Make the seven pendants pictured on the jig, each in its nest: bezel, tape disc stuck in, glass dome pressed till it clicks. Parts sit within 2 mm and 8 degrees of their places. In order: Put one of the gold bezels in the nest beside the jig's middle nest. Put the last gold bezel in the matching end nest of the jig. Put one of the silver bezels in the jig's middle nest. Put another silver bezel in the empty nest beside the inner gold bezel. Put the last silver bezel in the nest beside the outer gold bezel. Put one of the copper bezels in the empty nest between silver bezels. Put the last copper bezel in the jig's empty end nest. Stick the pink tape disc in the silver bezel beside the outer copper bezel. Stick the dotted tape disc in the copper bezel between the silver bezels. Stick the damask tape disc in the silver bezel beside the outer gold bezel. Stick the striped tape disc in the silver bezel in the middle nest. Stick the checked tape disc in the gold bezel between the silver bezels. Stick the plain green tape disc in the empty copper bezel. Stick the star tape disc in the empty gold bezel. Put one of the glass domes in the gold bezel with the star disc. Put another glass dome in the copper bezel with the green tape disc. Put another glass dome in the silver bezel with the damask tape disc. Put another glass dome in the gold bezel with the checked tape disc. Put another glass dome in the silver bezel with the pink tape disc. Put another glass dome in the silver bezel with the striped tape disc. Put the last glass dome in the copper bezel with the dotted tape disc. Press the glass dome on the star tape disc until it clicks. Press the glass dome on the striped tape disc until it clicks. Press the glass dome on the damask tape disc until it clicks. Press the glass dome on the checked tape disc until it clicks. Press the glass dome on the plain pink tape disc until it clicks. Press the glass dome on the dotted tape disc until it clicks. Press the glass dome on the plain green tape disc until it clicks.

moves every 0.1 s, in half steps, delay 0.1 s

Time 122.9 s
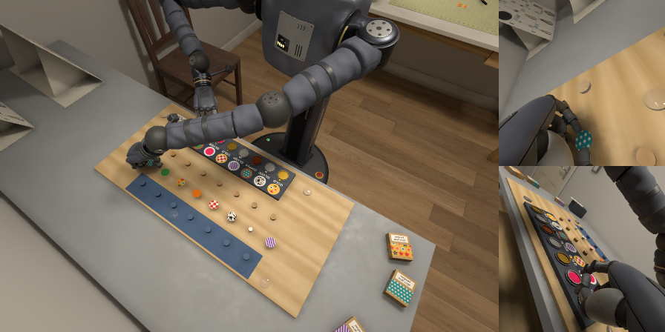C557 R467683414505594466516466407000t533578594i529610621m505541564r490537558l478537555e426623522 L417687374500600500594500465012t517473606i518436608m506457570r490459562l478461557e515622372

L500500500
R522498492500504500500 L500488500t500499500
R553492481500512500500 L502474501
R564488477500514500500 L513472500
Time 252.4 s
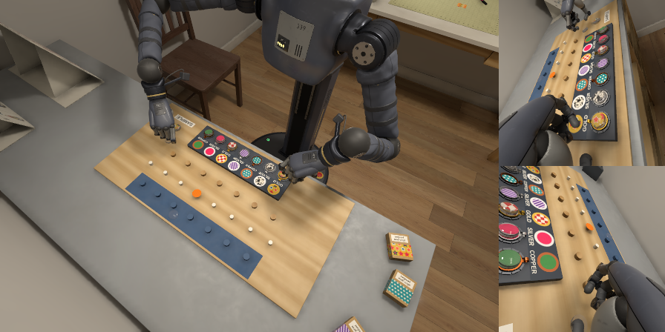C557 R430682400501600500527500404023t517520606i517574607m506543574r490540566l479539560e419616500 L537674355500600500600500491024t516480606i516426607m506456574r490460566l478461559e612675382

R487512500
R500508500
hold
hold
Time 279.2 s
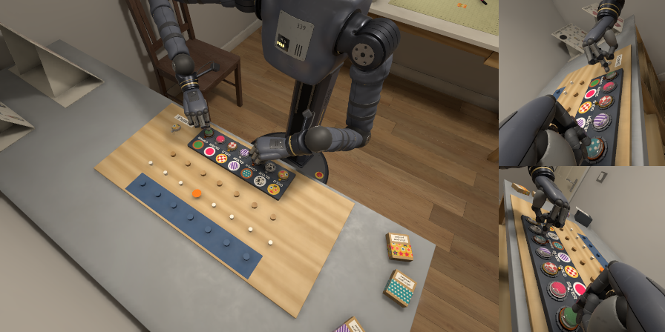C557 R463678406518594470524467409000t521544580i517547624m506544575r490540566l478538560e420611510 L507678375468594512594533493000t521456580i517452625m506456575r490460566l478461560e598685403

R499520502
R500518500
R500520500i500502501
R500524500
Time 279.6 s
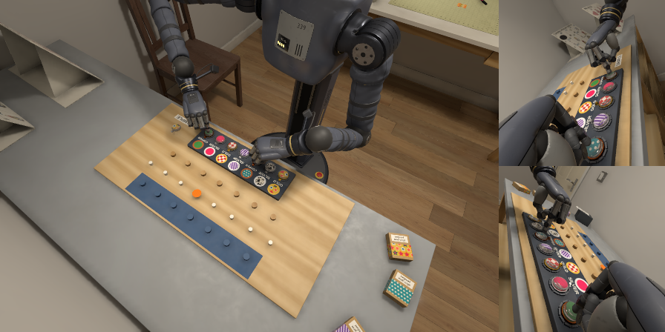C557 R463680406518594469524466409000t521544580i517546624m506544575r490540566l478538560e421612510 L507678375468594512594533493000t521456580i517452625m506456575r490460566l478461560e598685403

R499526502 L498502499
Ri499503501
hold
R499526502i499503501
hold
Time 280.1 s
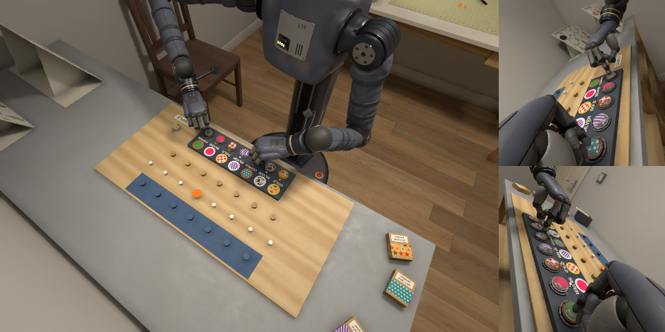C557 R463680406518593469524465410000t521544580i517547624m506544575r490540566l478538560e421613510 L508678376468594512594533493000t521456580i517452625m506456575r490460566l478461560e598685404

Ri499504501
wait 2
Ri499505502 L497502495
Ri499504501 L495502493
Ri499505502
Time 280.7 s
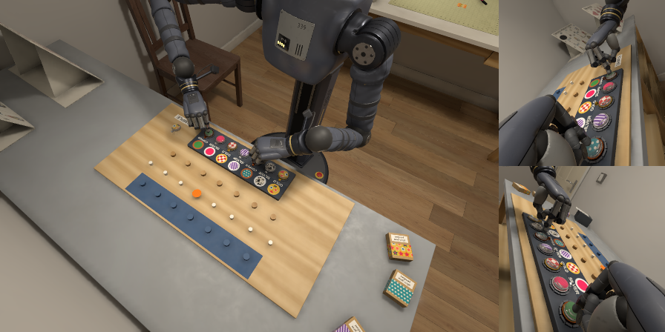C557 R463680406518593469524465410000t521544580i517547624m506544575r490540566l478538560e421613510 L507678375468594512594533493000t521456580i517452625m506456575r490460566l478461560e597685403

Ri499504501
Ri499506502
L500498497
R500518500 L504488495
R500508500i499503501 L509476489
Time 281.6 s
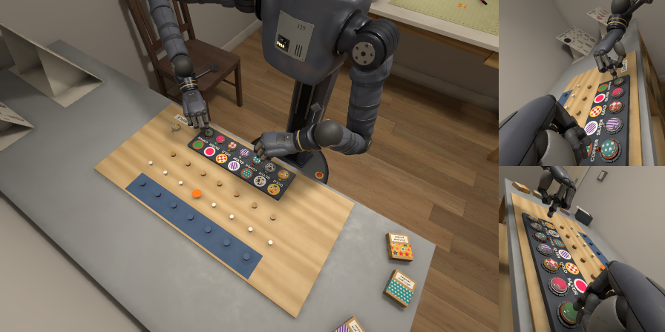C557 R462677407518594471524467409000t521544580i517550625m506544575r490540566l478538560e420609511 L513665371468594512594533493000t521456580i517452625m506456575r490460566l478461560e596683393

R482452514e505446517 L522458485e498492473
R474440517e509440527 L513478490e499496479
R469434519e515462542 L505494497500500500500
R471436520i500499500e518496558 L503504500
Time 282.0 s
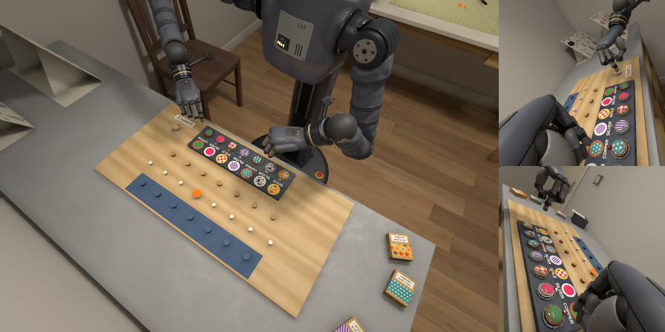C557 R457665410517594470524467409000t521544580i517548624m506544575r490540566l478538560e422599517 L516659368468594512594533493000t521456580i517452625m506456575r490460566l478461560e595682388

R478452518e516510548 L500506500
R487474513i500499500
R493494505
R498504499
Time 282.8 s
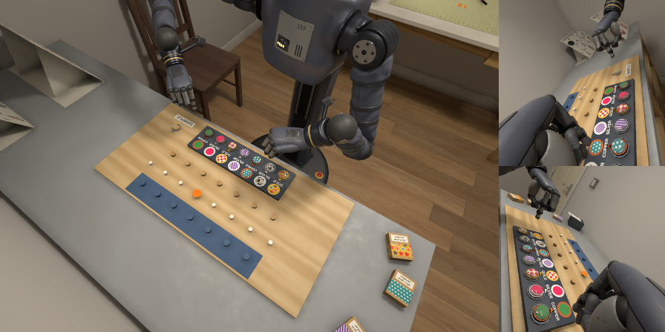C557 R453659413518594471524467409000t521544580i517548624m506544575r490540566l478538560e425600524 L516660368468594512594533493000t521456580i517452625m506456575r490460566l478461560e595682388

hold
hold
L503500502
hold
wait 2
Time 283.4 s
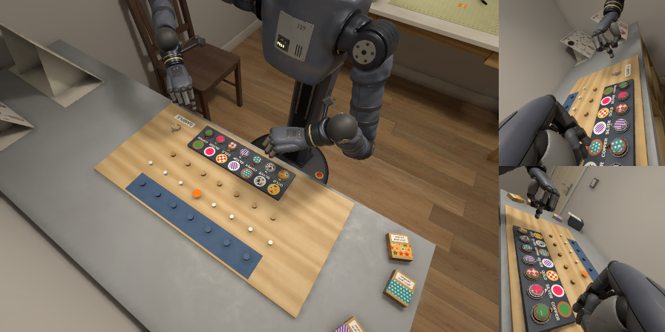C557 R453659413518594471524467409000t521544580i517548624m506544575r490540566l478538560e425600524 L516659369468594512594533493000t521456580i517452625m506456575r490460566l478461560e596682388

R508508493
R517518488
R527534478e485506460
R539548470e481528449
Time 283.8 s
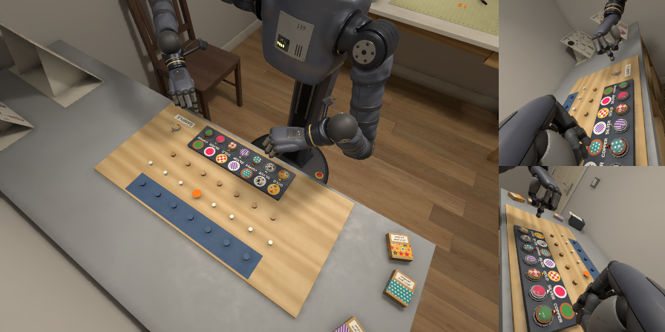C557 R457663410518594471524467409000t521544580i517548624m506544575r490540566l478538560e423600519 L516660369468594511594533493000t521456580i517452625m506456575r490460566l478461560e596682388

R546558465e484554446 L500500500e500498500
R542560467e489568453 Le500498503
R530550475e496560466
R520536485e501546480
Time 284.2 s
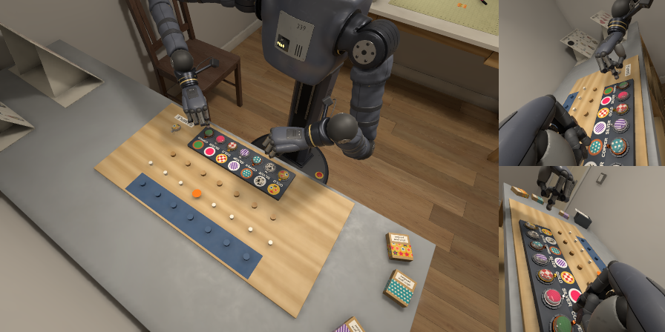C557 R465675403518594471524467409000t521544580i517548624m506544575r490540566l478538560e420613508 L516660369468594511594533493000t521456580i517452625m506456575r490460566l478461560e596682389

R509522495e502526491
R501512498e501512498
R500504500e501504498
R500502500
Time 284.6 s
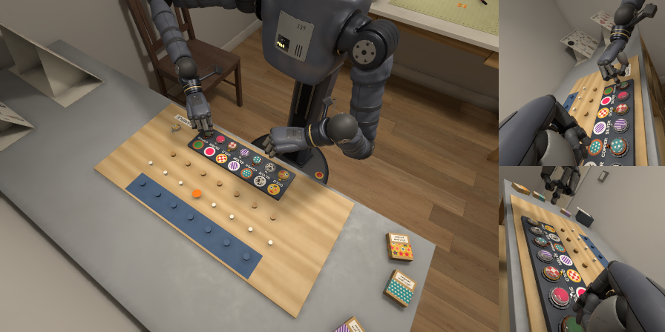C557 R466679403518594471524467409000t521544580i517548624m506544575r490540566l478538560e420616507 L516659369468594512594533493000t521456580i517452625m506456575r490460566l478461560e596682389

hold
hold
R499510502
R499518502
R496514505
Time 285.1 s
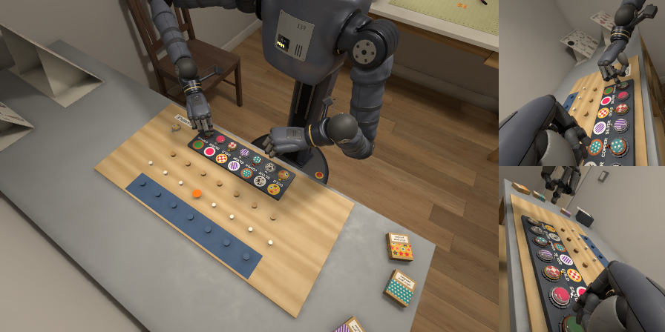C557 R466680403517594471524467409000t521544580i517548624m506544575r490540566l478538560e420617507 L516660369468594512594533493000t521456580i517452625m506456575r490460566l478461560e596682389

R495506506
R498496503
R501488498
R502476497
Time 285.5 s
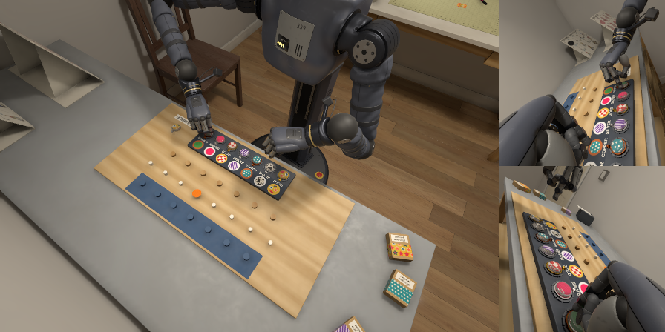C557 R466681403517594471524467409000t521544580i517548625m506544575r490540566l478538560e420616508 L516660369468594512594533493000t521456580i517452625m506456575r490460566l478461560e596682389

R500464500
R488448508
R475436519
R466432527e508430542 Le500500500
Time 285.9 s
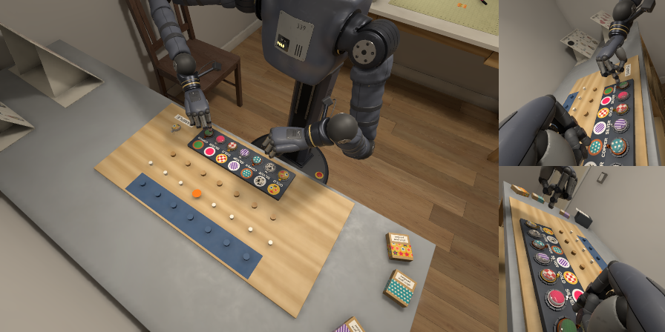C557 R464672404517594471524467409000t521544580i517548625m506544575r490540566l478538560e420608511 L516660369468594512594533493000t521456580i517452625m506456575r490460566l478461560e596682389

R460436532e515442552
R462450529500500500500e517472549
R471468523e515492540
R484486513
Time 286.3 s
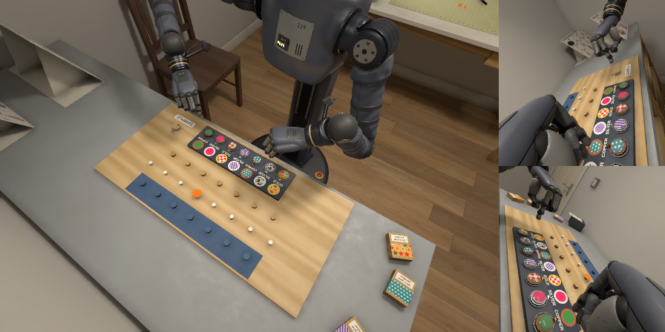C557 R456660411517594470524467409000t521544580i517548625m506544575r490540566l478538560e424600521 L516660369468594512594533493000t521456580i517452625m506456575r490460566l478461560e596682389

R495494503
hold
hold
hold
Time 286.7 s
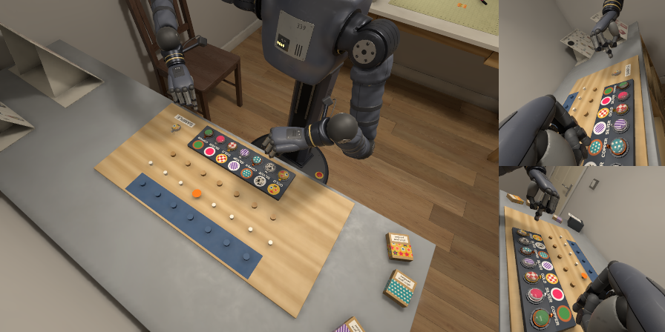C557 R455658412517594470524467409000t521544580i517548625m506544575r490540566l478538560e424600522 L516660369468594512594533493000t521456580i517452625m506456575r490460566l478461560e596682389

hold
hold
hold
hold
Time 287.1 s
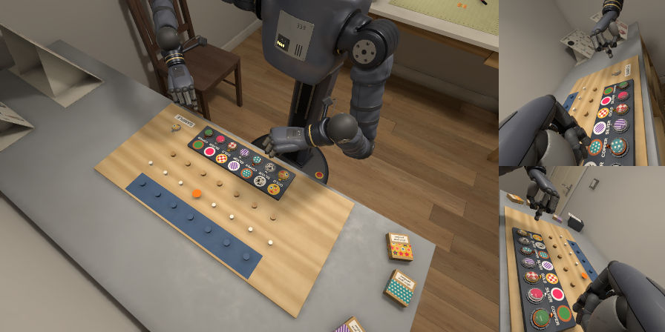C557 R455658412517594470524467409000t521544580i517548625m506544575r490540566l478538560e424600522 L516660369468594512594533493000t521456580i517452625m506456575r490460566l478461560e596682389

hold
hold
hold
hold
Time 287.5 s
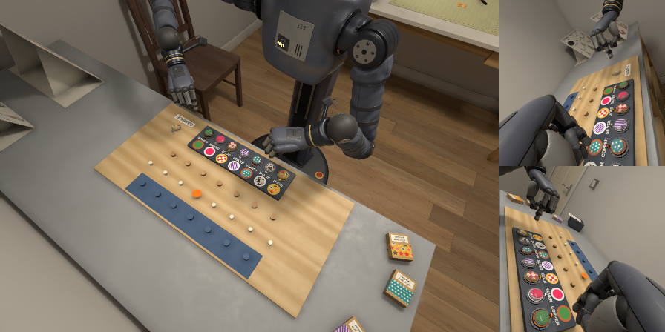C557 R455658412517594470524467409000t521544580i517548625m506544575r490540566l478538560e424600522 L516660369468594512594533493000t521456580i517452625m506456575r490460566l478461560e596682389

done
